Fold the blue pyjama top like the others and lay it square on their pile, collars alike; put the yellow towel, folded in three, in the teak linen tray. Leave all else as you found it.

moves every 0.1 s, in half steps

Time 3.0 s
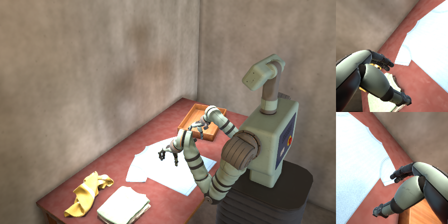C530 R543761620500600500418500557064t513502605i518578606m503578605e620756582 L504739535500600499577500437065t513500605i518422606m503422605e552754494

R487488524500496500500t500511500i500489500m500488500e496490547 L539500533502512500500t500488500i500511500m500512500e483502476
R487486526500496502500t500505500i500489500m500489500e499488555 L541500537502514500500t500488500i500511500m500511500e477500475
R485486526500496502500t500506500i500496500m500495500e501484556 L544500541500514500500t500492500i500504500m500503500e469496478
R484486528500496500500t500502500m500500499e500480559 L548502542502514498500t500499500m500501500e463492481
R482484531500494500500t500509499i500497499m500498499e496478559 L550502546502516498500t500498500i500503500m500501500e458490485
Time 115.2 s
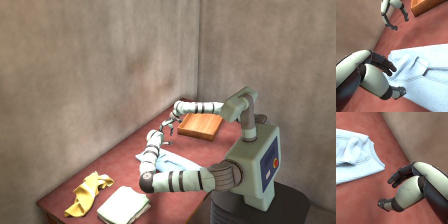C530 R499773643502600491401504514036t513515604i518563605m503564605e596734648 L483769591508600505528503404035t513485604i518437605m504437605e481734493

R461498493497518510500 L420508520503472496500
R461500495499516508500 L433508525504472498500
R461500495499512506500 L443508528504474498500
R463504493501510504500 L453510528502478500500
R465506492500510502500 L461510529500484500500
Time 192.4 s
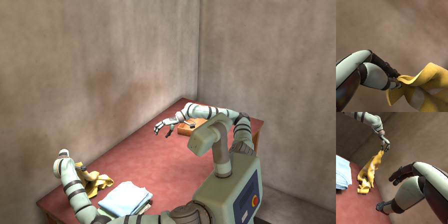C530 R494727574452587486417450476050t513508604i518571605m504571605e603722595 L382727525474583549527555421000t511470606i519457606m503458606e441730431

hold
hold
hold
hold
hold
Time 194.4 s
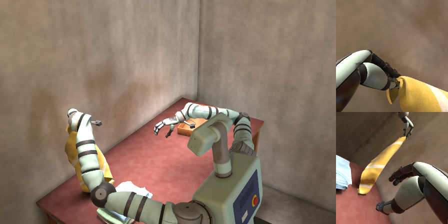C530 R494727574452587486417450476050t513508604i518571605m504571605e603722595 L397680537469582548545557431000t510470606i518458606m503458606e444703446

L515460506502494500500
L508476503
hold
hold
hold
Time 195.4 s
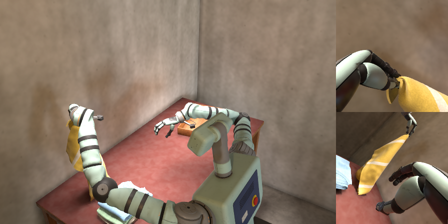C530 R494727574452587486417450476050t513508604i518571605m504571605e603722595 L398677538468582547546557432000t510470606i518458606m503458606e445700448

hold
hold
R501494496 L504494498
R503484496e496498499 L505482495e504490503
R505470495e496486497 L505468493502500502500e511476505
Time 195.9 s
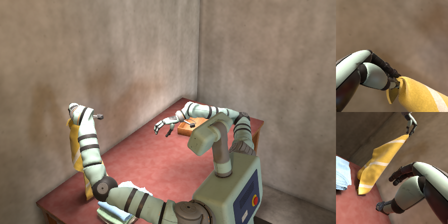C530 R494725574452587486417450476050t513508604i518571605m504571605e603721595 L399674538468582548546557432000t510470606i518458606m503458606e445699448

R505456495500500502500e495474495 L507454493e517462506
R505448495e493468495 L507446493e522454511
R504450498e489468495 L505448495e522454517
R500454498e491468495 L502454498e522456513
R498460498e493468495 L500462498e519458510
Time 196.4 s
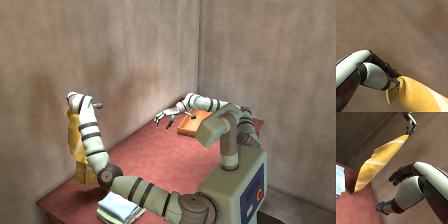C530 R495712574451586486417449476050t513508604i518571605m504571605e603712593 L400661537467581548545558433000t510470606i518458606m503458606e451687450

R500460498e493470495 L499462496e519458510
R502458498e493468495 L499460496e519456510
R502460498e495470495 L501460496e519458510
R502462498e493470495 L501462496e519458510
R500464498e495470495 L502464498e517458508
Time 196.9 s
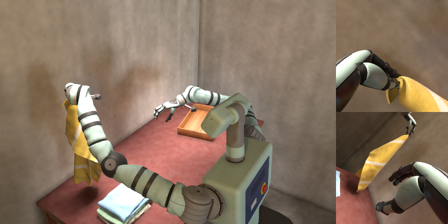C530 R495701574451586486417449476050t513508604i518571605m504571605e603702592 L399651537467581548545558432000t510470606i518458606m503458606e455675452

R500464498e493470495 L502466498e517458510
R500462498e493470495 L500462498e520456512
R500462498e493468495 L500464498e520454512
R502464498e495468495 L499466496e517456510
R501466496e493470495 L502466498e518458512
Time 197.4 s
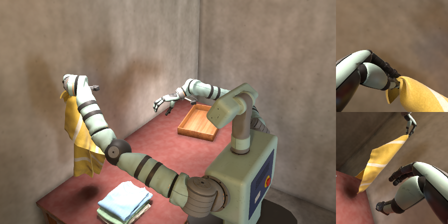C530 R494693574451586486417449476050t513508604i518571605m504571605e602693590 L399642537467581548546558433000t510470606i518458606m503458606e460663454

R500472498e493474495 L502474498e513466510
R498482498500500498500e493484495 L499486496e509478509
R500494498 L499496496500500500500
hold
hold
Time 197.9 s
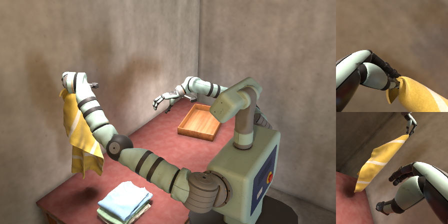C530 R494690574452587486417450476050t513508604i518571605m504571605e602689589 L398640538468582548546558432000t510470606i518458606m503458606e461659455

L503492496500500500500
hold
hold
L503496496
hold
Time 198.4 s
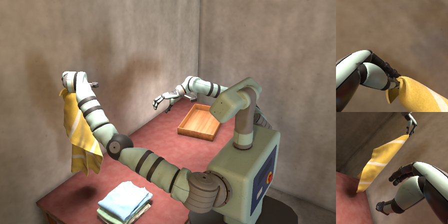C530 R494689574452587486417450476050t513508604i518571605m504571605e602689589 L398639538468582548546558432000t510470606i518458606m503458606e461658455

hold
hold
hold
hold
hold
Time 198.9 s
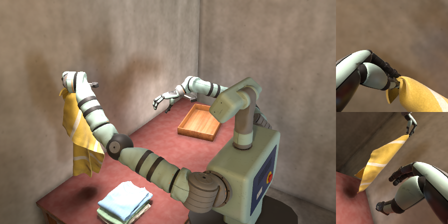C530 R494689574452587486417450476050t513508604i518571605m504571605e602689589 L398639538468582548546558432000t510470606i518458606m503458606e462658455

hold
hold
B500498500
B498490500
B495479500
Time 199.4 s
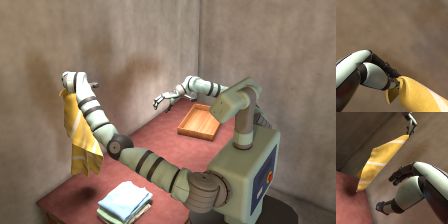C530 R495689575453587487416451476050t513508604i518571605m504571605e603689591 L399640539468582548546558433000t510470606i518458606m503458606e463658456

B492468500
B490458500
B489449500
B488443501
L504498499 B487439501
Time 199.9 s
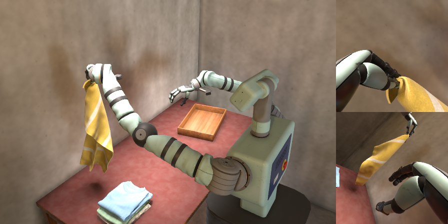C530 R517689594452587486417450476050t513508604i518571605m504571605e622689607 L421639558467582548546558432000t510470606i518458606m503458606e482658473

B486438500
B486439500
B487443501
B489448501
B490456500
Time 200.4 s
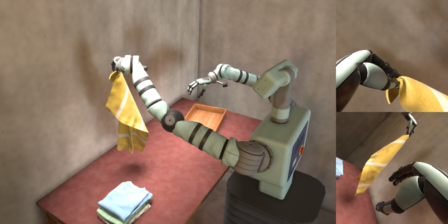C530 R541689616452587486417450476050t513508604i518571605m504571605e646689629 L446639579467582547546558432000t510470606i518458606m503458606e506658494

R493496493 B492465500
B495476500
B497488500
hold
hold
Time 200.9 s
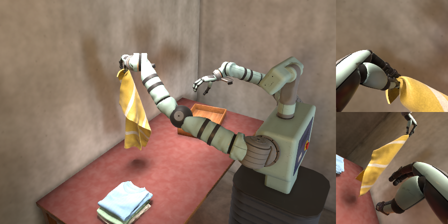C530 R547689621452587486417450476050t513508604i518571605m504571605e654689637 L452639584467582548546558432000t510470606i518458606m503458606e515658501

hold
hold
hold
hold
hold
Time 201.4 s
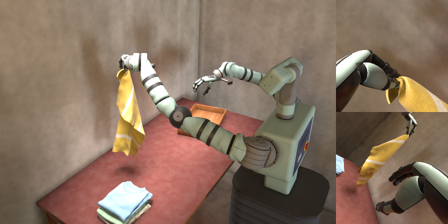C530 R548689622452587486417450476050t513508604i518571605m504571605e655689637 L452639585467582548546558432000t510470606i518458606m503458606e515658502

hold
hold
hold
hold
hold
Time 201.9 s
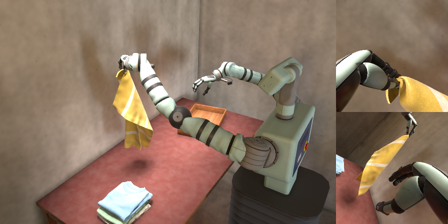C530 R547689621452587486417450476050t513508604i518571605m504571605e655689637 L451639584467582548546558432000t510470606i518458606m503458606e515658502

hold
hold
hold
L507502495498496498500
L515506494496490497500
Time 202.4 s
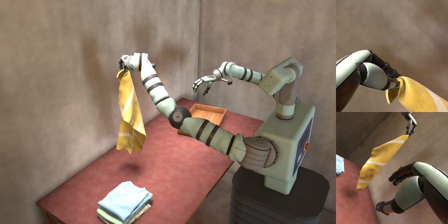C530 R547689621452587486417450476050t513508604i518571605m504571605e655689637 L452640584467582547547557433000t510470606i518458605m503458606e515659502

L519508493493486495500
L522510495493484493500
L524510495491482493500
L525512493489480493500
L528516494489480491500
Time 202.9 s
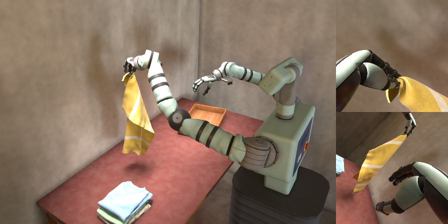C530 R547689621452587486417450476050t513508604i518571605m504571605e655689637 L458644583466588533562548438000t510470606i518458605m503458606e514661502

L529518494489478491500
L529516494489476491500
L529516494489476491500
L531518494487476490500
L531518494487476490500
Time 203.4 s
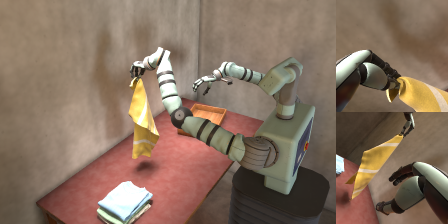C530 R547689621452587486417450476050t513508604i518571605m504571605e655689637 L465650582468593517577536448000t509470606i518459605m503458606e517662506

L531516494487476492500
L529518492487476492500
L529518492489476489500
L528516494489476491500
L526514495489478491500
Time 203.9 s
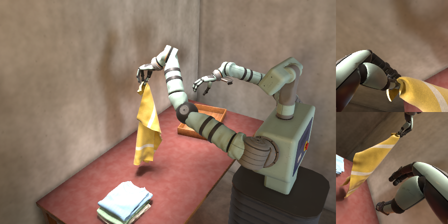C530 R547689621452587486417450476050t513508604i518571605m504571605e655689637 L474656581475597498591523466000t509470606i518459605m503458606e523661514

L523514493489480491500
L523514493491482493500
L521512493491484495500
L517510492491486495500
L515508494493488495500
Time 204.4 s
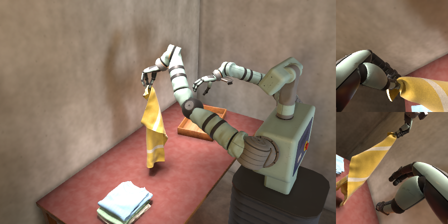C530 R547689621452587486417450476050t513508604i518571605m504571605e655689637 L479660581481597488596516478000t509470606i518460605m503458606e529659520

hold
L505498493
hold
L501498494
hold
